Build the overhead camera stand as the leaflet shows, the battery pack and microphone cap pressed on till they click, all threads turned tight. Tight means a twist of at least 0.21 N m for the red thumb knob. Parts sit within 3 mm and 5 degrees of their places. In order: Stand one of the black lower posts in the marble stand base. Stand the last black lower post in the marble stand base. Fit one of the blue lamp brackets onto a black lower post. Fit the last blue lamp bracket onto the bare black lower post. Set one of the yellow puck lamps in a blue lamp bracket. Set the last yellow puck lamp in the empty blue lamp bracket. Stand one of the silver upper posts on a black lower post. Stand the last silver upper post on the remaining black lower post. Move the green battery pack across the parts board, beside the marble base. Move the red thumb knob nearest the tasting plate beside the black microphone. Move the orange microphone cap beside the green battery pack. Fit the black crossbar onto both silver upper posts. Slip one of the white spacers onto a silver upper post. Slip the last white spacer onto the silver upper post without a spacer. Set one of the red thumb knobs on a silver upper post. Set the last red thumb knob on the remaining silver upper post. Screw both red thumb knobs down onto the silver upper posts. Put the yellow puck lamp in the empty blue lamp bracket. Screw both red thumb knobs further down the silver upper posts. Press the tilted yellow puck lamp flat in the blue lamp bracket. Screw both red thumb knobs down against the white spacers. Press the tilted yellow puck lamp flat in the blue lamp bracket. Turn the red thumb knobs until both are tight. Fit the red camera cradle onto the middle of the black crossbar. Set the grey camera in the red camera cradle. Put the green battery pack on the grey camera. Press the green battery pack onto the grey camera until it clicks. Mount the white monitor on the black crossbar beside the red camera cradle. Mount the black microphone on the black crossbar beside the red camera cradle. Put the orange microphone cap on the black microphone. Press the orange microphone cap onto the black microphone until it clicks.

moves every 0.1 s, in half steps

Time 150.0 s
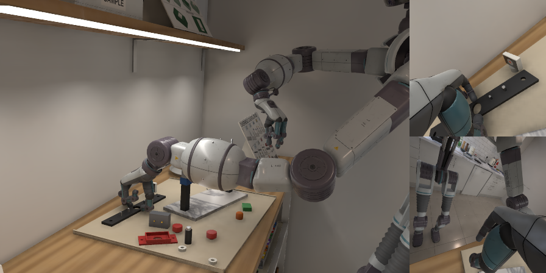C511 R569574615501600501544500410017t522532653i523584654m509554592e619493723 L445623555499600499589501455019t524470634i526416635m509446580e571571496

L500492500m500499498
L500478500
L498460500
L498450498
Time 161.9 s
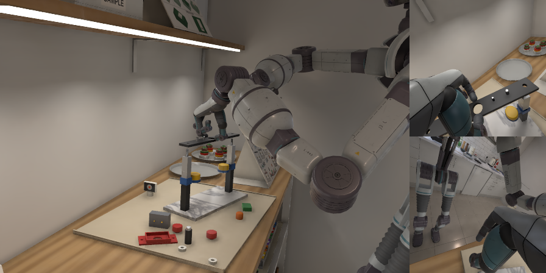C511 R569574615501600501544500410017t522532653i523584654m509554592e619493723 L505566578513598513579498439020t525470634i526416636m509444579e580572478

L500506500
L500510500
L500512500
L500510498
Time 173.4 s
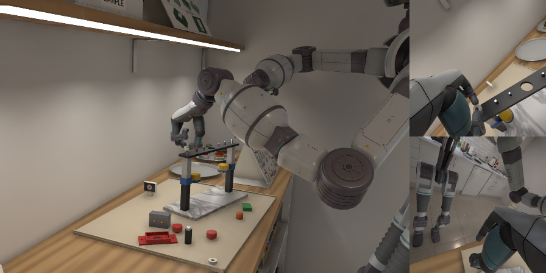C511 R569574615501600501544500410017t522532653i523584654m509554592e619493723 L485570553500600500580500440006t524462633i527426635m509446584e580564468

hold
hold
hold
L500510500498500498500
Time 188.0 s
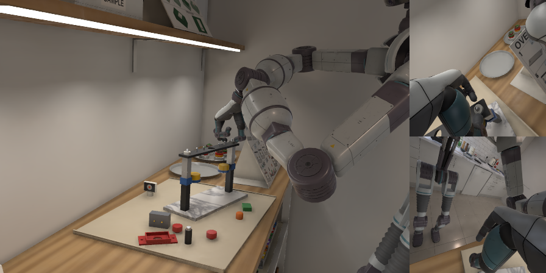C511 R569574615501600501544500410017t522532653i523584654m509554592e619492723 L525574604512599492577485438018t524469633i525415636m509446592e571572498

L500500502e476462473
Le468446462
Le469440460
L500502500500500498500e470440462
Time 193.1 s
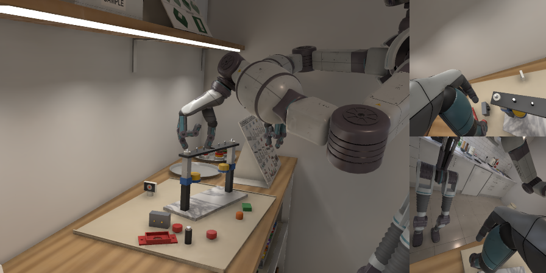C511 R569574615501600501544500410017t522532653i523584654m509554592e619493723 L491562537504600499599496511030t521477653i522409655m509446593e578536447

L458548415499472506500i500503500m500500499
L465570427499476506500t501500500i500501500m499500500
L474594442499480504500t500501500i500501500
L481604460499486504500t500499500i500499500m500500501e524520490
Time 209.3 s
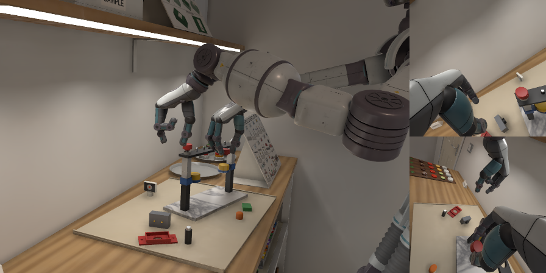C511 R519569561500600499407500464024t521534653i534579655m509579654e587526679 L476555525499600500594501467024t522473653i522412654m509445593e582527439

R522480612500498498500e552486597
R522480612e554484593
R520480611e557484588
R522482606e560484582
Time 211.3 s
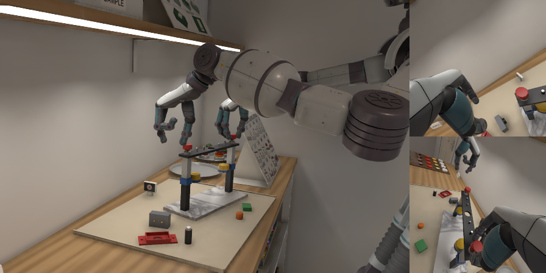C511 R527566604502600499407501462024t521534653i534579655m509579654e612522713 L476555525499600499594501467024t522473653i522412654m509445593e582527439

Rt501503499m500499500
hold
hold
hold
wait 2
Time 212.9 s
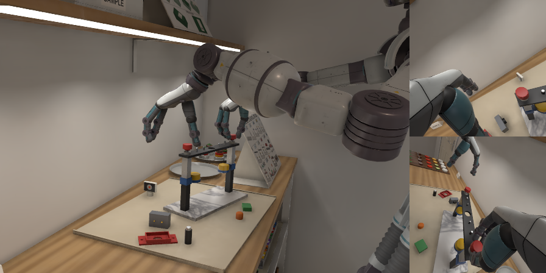C511 R527566604502600499407501462024t522534653i534579655m509579654e612523713 L476555525499600499594501467119t522514652i533370654m509372655e582527439

R500500500502500498500t500501500 L502500502t500497501i500503501m500504500
Rt499500500i500499500m500499500 L503500507t500493501i500507501m500508500
R500500500500500498500t500499500i500501500m500501500 L504502509t500490501i500510501m500511500
R500502500 L504502513t500490500i500510500m500511500
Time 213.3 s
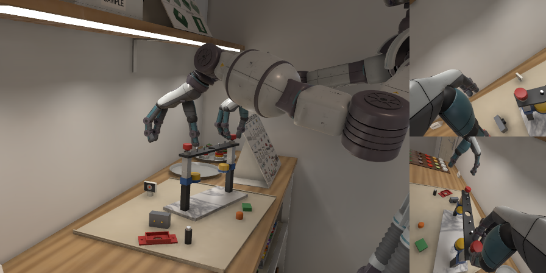C511 R527566604503600500407503462025t521533653i534579655m509579655e612522712 L476555526499600500594501467108t522507653i533378655m509379654e582528440

Rt500499500i500502500m500502500 L505500515t499490500i500509500m500511500
Rt500498500i500502500m500502500 L507500518t499490500i500510500m500510500
Rt500495500i500505500m500505500 L507502519t500489500i500510500m500510500
Rt500494500i500508500m500507500 L508502522t500489500i500510500m500511500
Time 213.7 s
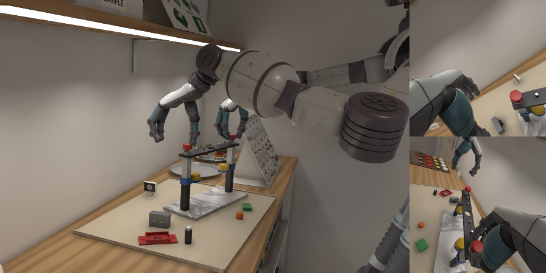C511 R527566604503600500407503462031t521531653i534582655m509583655e611522712 L478556530499600500594501467082t521494653i533391655m509392654e580529441

Rt500497500i500506500 L510502524t500489500i500510500m500511500
Rt500499500 L509502528t500489500i500511500m500511500
L510504532t500490500i500511500m500511500
L510504532t500491500i500510500m500505500
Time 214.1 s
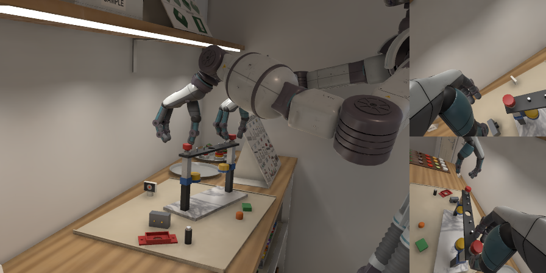C511 R527566604503600500407503462040t521528653i534588655m509588655e611522712 L480556536499600500594501467055t521480653i533404655m509406654e579531444

L510504532t500493500i500505500m500504500
L510504532t500498500i500503500m500502500
L511506530t500498500
L511506528i500503500m500501500
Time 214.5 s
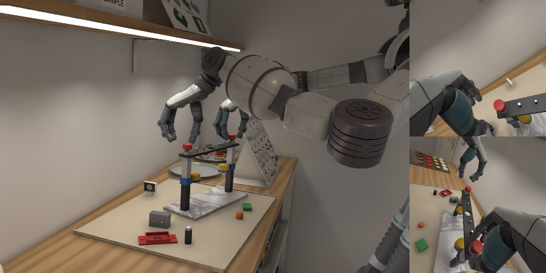C511 R527566604503600500407503462040t521528653i534588655m509588655e611522712 L482557542499600499594501467044t521475653i533410655m509410654e576533447

L511506528t500499500i500501500e492504513
L511508528t500499500e492504513
L509508526e492506513
L510512524
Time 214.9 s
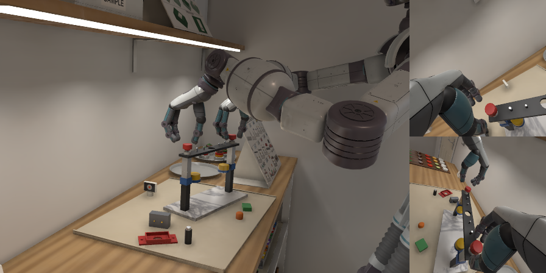C511 R527566604503600500407503462040t521528653i534588655m509588655e612522712 L484559548499600499594501467043t521474653i533411655m509411654e575535450

L506512521
L505512519
L505514515
L504514511
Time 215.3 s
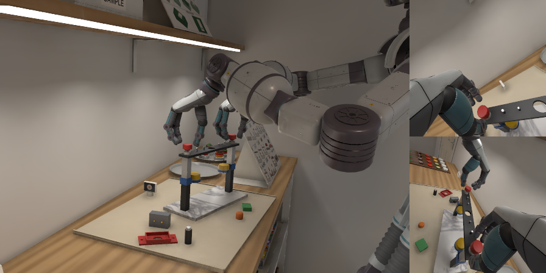C511 R527566604503600500407503462040t521528653i534588655m509588655e612522712 L485562552499600499594501467042t521474653i533411655m509411654e574537452

L503514507
L502514502
L500512500
L500510500
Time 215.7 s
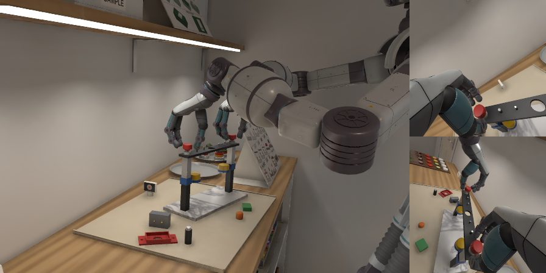C511 R527566604503600500407503462040t521528653i534588655m509588655e612522712 L486564553499600499594501467042t521474653i533411655m509411654e574538452

hold
hold
L500500500500498500500
L500500500
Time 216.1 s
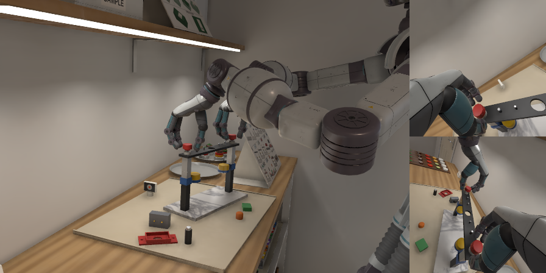C511 R527566604503600500407503462040t521528653i534588655m509588655e612522712 L486565553499600499595501468042t521474653i533411655m509411654e574538452

hold
R500500500500498500500 L500500500500498500500t500499500i500501500m500501500
R500498500500484502500 L500498500500484500500
R500496500499468504500e510484514 L500498502500470500500
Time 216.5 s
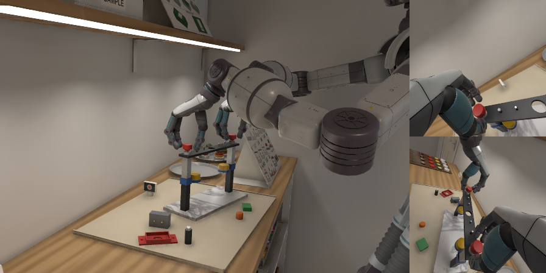C511 R527566604502600500409502458040t521528653i534588655m509588655e612522713 L486565553499600500596501472041t521473653i533412655m509411654e574539453

R500496500499448504500e507468518 L500496502500460500500
R500496502500432502500 L500496502500454500500
R500498502498426500500 L500500500500452500500
R498498502498424500500 L500500500498454500500
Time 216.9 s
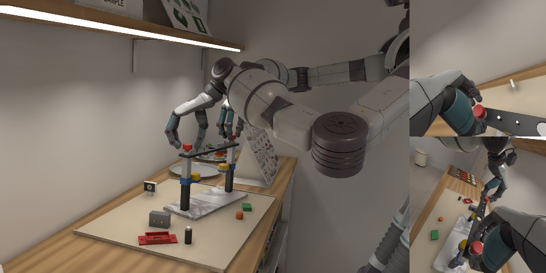C511 R528565604500600501436501423040t521528653i534588655m509588655e612517715 L486564553499600501600501503041t521473653i533412655m509412654e571542459

R498498500498428500500 L500498500498454500500
R498498498498442498500 L500498500498456502500
R500500500498458498500 L500500500498464502500e482506533
R500500500500478498500 L500500500498480500500
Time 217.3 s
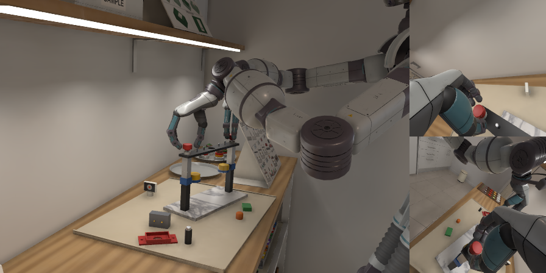C511 R527565604500600500475500403040t521528653i534588655m509588655e609519711 L486564553499600500594501533041t521473653i533412655m509412654e567546467

L500498500498492500500
hold
R500500498500500500500t500503500i499497500m500498500 Lt500498500i500503500m500502500
R500500500t500506500i499494500m500494500 Lt500495500i500506500m500505500
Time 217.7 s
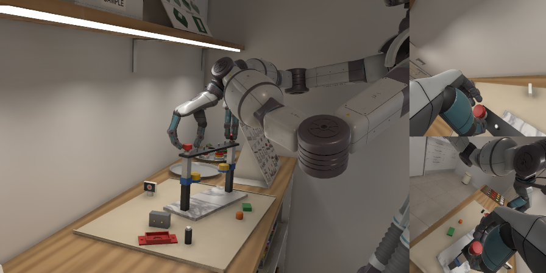C511 R528565604501600500478500402039t521528653i534588655m509588655e608519710 L486564553499600500593501537040t521472653i533413655m509412654e566545468

Ri500494500m500495500 Lt500491500i500506500m500508500
Rt500505500i500494500m500495500 Lt500495500i500506500m500505500
Rt500504500i500495500m500495500 Lt500496500i500505500m500505500
Rt500504500m500495500 Lt500499500i500502500m501500500
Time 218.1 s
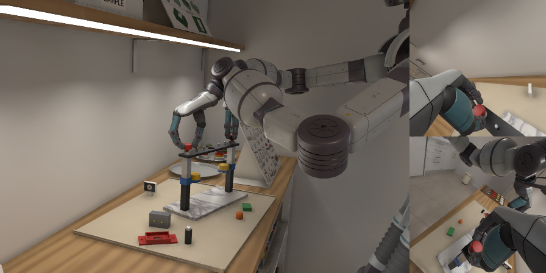C511 R527565604501600500478500402026t521534653i534580655m509581655e608519710 L486564553499600499593501536026t521466653i533420655m509419654e566545468

Rt500501499i500498499m500499499 Lt501495499i500502499m500501499
Rt501506498i500496498m500499498 Lt501492498i500503499m500502499
Rt501509497i499495498m500498498
Rt501509498 Lt500492498i499506498m500504499
R500498500500504500500i499495499m500497499 L500500500500504500500
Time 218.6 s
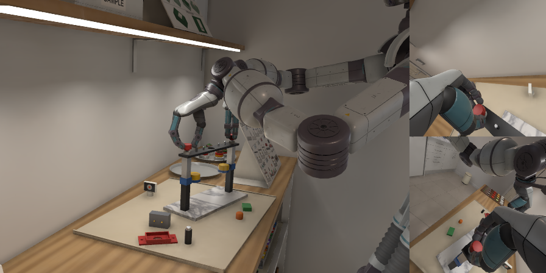C511 R527565604501600500478500402023t522536653i534579654m509580653e608519710 L486564553499600499593501536024t521464653i534421655m509420654e566545468

R500500500500518500500t501508498 L500502500500518500500
R500500500500534500500t501509498e515486517 L500500498500534500500t501492498
R502500500500552500500 L500502498500552500500t501491498
R502502500500566500500t501510498i499494499m500496499e522498522 L500502498502568500500t501489498m500504499
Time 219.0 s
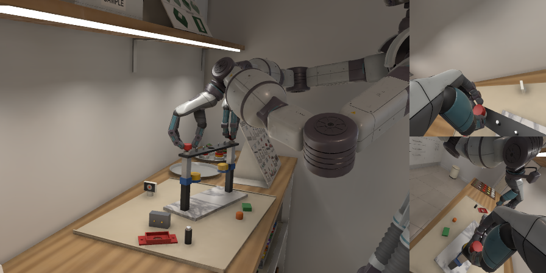C511 R527565604501600500456501410023t521536652i534579654m509580654e611516713 L486564553499600499599501514023t522465653i533421654m509421654e569543462

R502504498500574500500 L500504498502574498500i499506499
R500504498500576500500 L498504498502576498500e526464444
R498504500500576502500t502510498 L496504497502578500500t500489497e521456451
R498506500502578500500 L496504497502580500500
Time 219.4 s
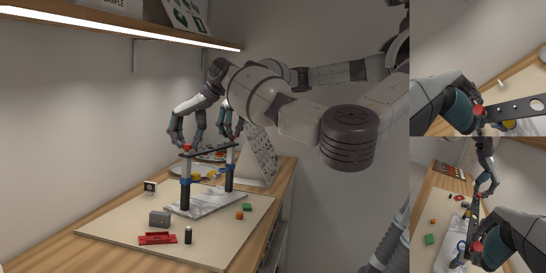C511 R527565604501600499416501446022t520536653i534578655m509580654e613517715 L486564553499600499592500460023t522464653i533421655m509421654e574536451

R500506500502580500500 L498506498502580498500
R500506500502582500500 L498506500502582498500
R498508500502584500500 L496508499502584498500
R498508500502584498500 L496508499500584498500
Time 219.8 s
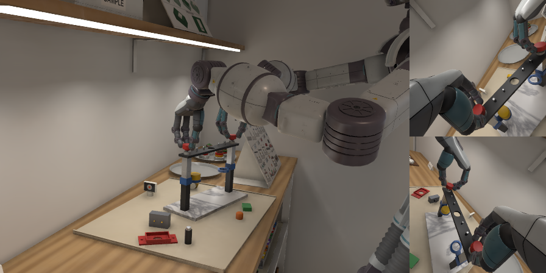C511 R528566604501600498400501503022t520536653i534578655m509580654e607522708 L486565553498600499554500416023t522464653i533421655m509421654e574533450

R498508500504582499500t503508498i499496498e445520433 L496508499500582498500t500491498
R498510500504570499500t501503499i500498499m500498499e452514438 L498508502501570496500t500496499i500502499m500502499
R500510500504550499500t499500500i500500501m500501500 L498508502501550496500t500501500i500499500m500499500
R500508502502516498500t499500500i500501500 L498508502500518498500
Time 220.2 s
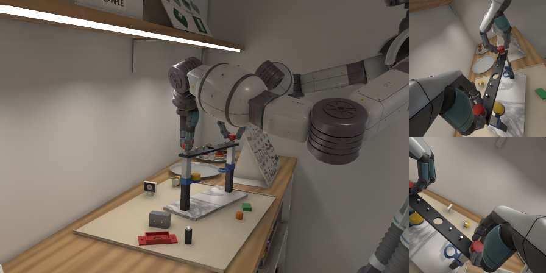C511 R527566604500600499413501550024t520535653i534579655m509580653e598526696 L486565553499600500508500400024t522465653i534421655m509421654e568534457

R500506502502482498500t500499500i500501500m500501500 L500504502500484500500t500501500i500499500
R502500502502450500500i500502500m500501500 L502498500500450500500t500501500i500499500m500499500
R504498501500428500500t500498500i500503500m500503500e542478558 L504498499500426500500t500502500i500497500m500497500
R504500501500416500500t500496500i500504500m500504500 L504500499500416500500t500504500i500495500m500496500e533498461
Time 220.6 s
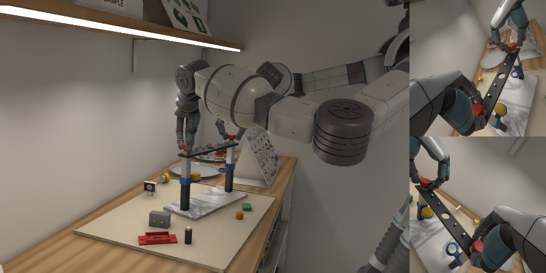C511 R527567604501600500403501522027t520534653i534581655m509582654e603524703 L486566553500600499537500407027t522466653i534419655m509419654e572534452

R502498502498414500500t500497500m500502500 L502498500500416502500t500503500
R500500502498416500500t501499500i500503500 L500500502500416502500i500497500m500498500
R498498502496418499500i500502500e533466543 L498498502502418502500i500499500
R498498500496422499500m500501501 L498498500502420502500m500499500
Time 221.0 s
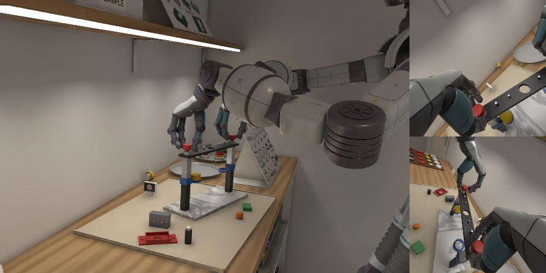C511 R528567604501600501407502462033t521531653i534584655m509584654e611518713 L486565553500600500583500444034t522469653i534414655m509416654e575535449

R498496502496424499500e515470521 L500496498500422502500
R500500502498424500500t500499501 L500498500498424500500
R498496502498426500500 L500498502498426500500
R498498500496426499500 L500500502498426502500
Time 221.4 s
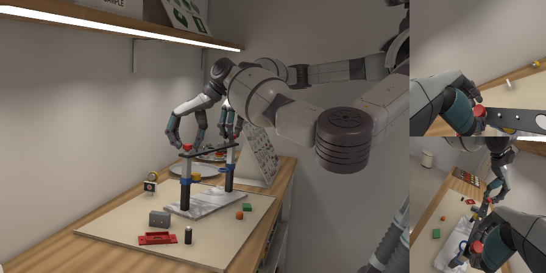C511 R528566604501600501441501419034t521530653i534585655m509585655e612514715 L486565553500600501600500496034t522469653i534414655m509415654e571539456

R498498500496432499500t501504500i500496500m500496500 L500500502498432502500t500497501i500504500m500502501
R500498500498446500500t501507500i500495500m500495500 L500500502498446500500t500496501i500506500m500504501
Ri500495500m500495500 L500498500t500495500i500506500m500504500
R500500498500508498500t500502500i500499500m500499500 L502500498496506499500t500498500i500502500m500502500
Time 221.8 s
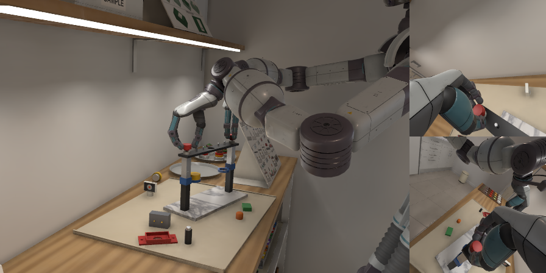C511 R527565604500600500474500403025t521535654i534581655m509581655e609516712 L485564553499600501595501532027t522466654i534420655m509418655e567544466

R500500498500538498500t500505498i499498499m500498499e511482516 L502500498498538500500t500495498i500502499m500502499
R502500498500560498500t501510497i499496498m500496498 L502502498498560500500t500491498i499504499m500504499
R502502498500570500500t502511497i499495499m500495498e521498518 L501502496500572500500t500487497i499506498m500506498
R500502500500574502500 L498502498502576500500t500489497
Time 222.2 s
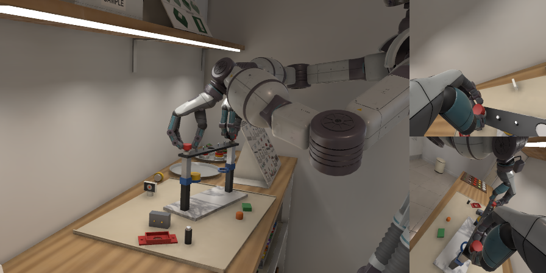C511 R527566604502600500440501420023t521537653i534580654m509580654e612514715 L486565553499600499600501495023t522463653i533421655m509420654e571540457

R500502500500576502500i499494499 L498502498502576500500t500489497e524458445
R500504498500576500500 L498504500502576498500
R500504498500576500500 L498504498502576498500
R500504498502578500500 L496504497502580498500
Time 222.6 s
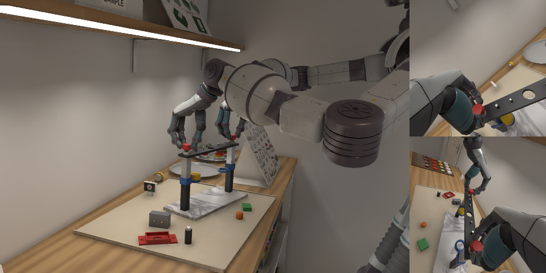C511 R527566604501600499407501463023t521537653i533580655m509580654e611516714 L486565553499600499583500444023t522463653i533421654m509420654e574533449

R500506500502582500500e461516458 L496504497502582498500
R498506498502584498500 L496506499502584498500
R498506500502584498500 L498506500502584498500
R498508500504580499500t502507498i500496499m500497499e449520432 L498506500500580498500t499493498i500504499m500503499
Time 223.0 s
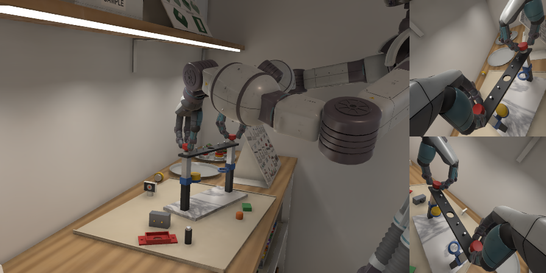C511 R527566604501600498403501522023t521537653i533580655m509580654e603521704 L486565553498600499536500407022t522463653i533421654m509420654e572533451

R498508500504564499500t500502500i500499500m500499500e458514442 L498506502500564498500t500498500i500501500m500501500
R500508498504540499500t500499500i500501500m500501500 L498508502500542498500t500501500i500499500m500499500
R500508500502506498500 L500508502500508498500
R500502500502474500500i500502500m500501500 L500500502500474498500t500501500i500498500m500499500
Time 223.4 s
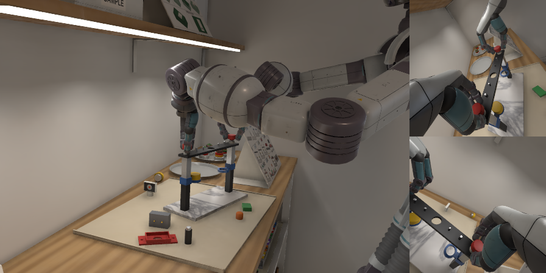C511 R527567604501600499413501550025t520535653i534580655m509581654e598523697 L485566553499600500507500400025t522465653i534420654m509419654e568534457

R502498502502444500500t500499500i500502500m500501500e532480546 L502498500498444500500t500501500m500498500
R504500501500426500500t500497500i500504500m500504500 L502500498498424500500t500503500i500496500m500496500
R502498502498418500500 L502500500500418502500m500497500
R502500502498416500500m500502500e549480558 L502498500502416502500
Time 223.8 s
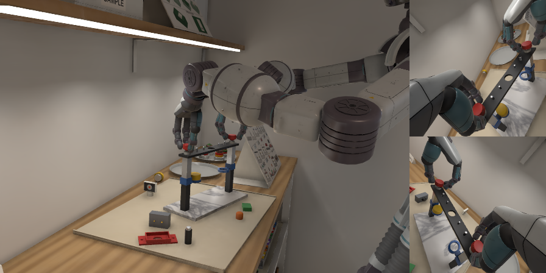C511 R528567604501600501400501504031t520532653i534584655m509584654e605520707 L486566553500600499553499415031t522467653i534416654m509416654e573532450

R500498502498416500500 L500498500502416502500t500501500e514510488
R498498502498418500500t501499500e533462541 L500498500502418502500t500501500m500499500
R498498500496422501500m500501500 L500498502500422502500
R498494502496424501500 L500496502500424502500i500499500
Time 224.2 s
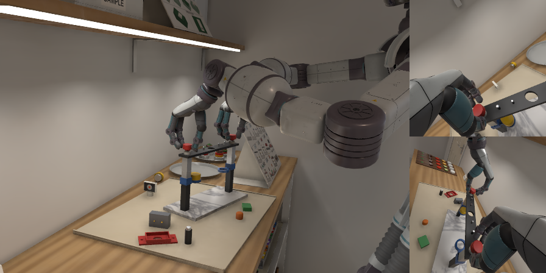C511 R527566604500600501415501447033t521532653i534585655m509585654e611512715 L486565553499600500591501459033t522468653i534416654m509415654e574534450

R500500502496426499500 L502502502500426500500
R498498502498426500500 L500500502498426500500
R496498499498428498500 L498496500498428500500t499500500i500499500
R498498498498436498500t500503500i500496500m500497500e479508480 L500498500498436502500t499497500i500503500m500503500
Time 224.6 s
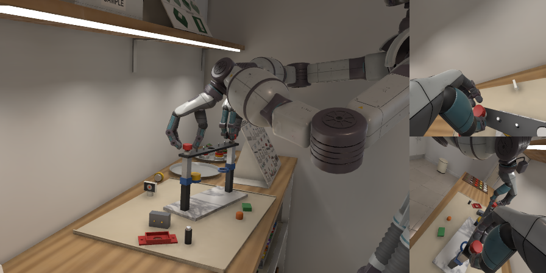C511 R527566604500600501454501411033t521531653i534585655m509585654e611512714 L486564553499600501599500511034t522468653i534415654m509415654e569540459

R500496498498450498500t500504500i500495500m500496500 L500500500496450501500t499495500i500504500m500504500
R500494498498478500500t500504500i500495500m500496500 L500500500496478499500m500504500
R500498498498510500500t500504500i500496500m500496500 L502500500498510500500t500496500i500504500m500504500
R502502500500540498500t500499500i500499500m500499500 L502502498498540500500t500501500i500504500m500504500e515480462
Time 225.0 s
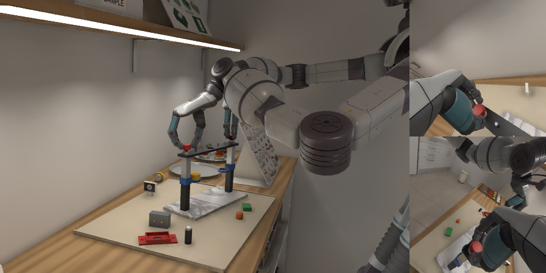C511 R527565604501600499470500405025t521535653i534580655m509581654e609513713 L486564553499600500596501528026t521465653i534419654m509419654e567542464

R502502498500560498500t500502499i500498499 L502502498498560500500t501499500i499500500m500500499
R502502498500568500500t501506498i499497499m500499499e519494518 L500502498500570498500t501493498i499501499m500501499
R500504500500572500500t502510498i499496499m499497499 L498502498502574498500t501488497i499502499m500502499
R500504500500574500500t502510498i499496499m499496499 L498502500502574500500t500488497i500504499m500504499e525462450
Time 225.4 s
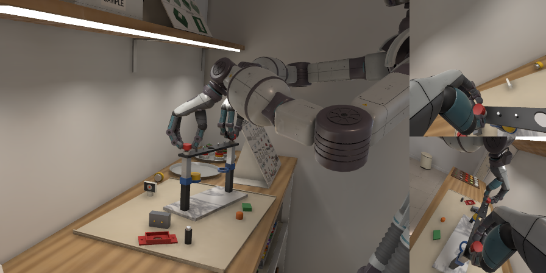C511 R527566604502600500430501429024t521536652i534579654m509581654e612511716 L486565553499600499598500481024t522463653i533419654m509420654e572537454

R500504500502574500500 L498502500502574500500i500505499
R500504498502576502500i499494498m500495498 L498502498502576498500t499490498
R498506498502578500500 L498504498502580498500m500505499
R498506500502580500500t501509498 L498504500502582498500
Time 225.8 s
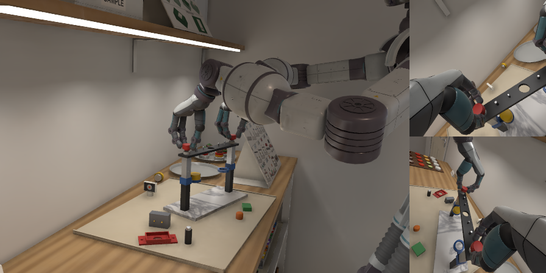C511 R528566604501600499403501477022t521536653i533578654m509580653e609514713 L486565553499600499574500433023t522463653i534419654m509420654e575531448

R498506500502582500500e454516451 L496506501502582498500
R500506500502582500500 L496506501500582498500
R500508500504580499500t501507498i500496499m500497499e447516435 L498506502500582498500t499493498i499503499m500503499
R500508500504566499500t500502500i500499500m500499500e454514441 L498506502501566496500t500497500i500501500m500501500
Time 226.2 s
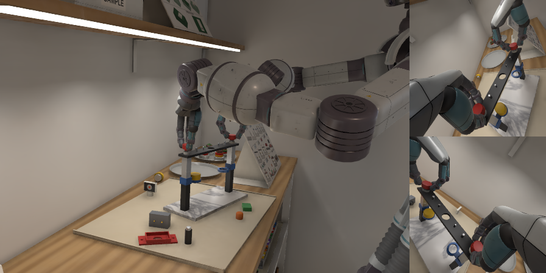C511 R527566604500600498406501535022t521536653i534578654m509580653e600518702 L486565553498600499524500403023t522463653i534420654m509420654e570532453

R500508500504546499500t501500500i500501500m500501500e468512454 L498508502501548496500t500501500i500499500m500499500
R500508500502524498500t500499500e483508472 L500508502500526498500
R500504500502510498500i500501500m500501500 L502502502t500501500i500498500m500499500
Rt500499500i500502500m500501500 Lm500499500
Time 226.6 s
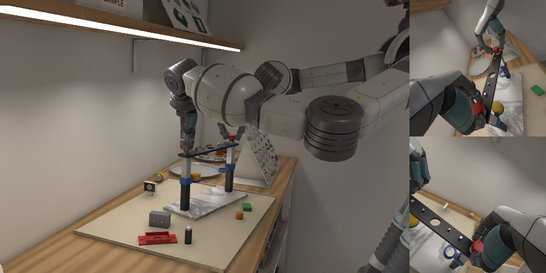C511 R527567604501600499416501555025t521534653i534579654m509581653e596519696 L485566553499600500502500400026t522465653i534418654m509419654e567533458

Rt500498500i500503500m500503500 Lt500503500i500497500m500497500
Rm500502500 Lm500497500
Ri500503500 Li500499500
Rt501499500m500501500
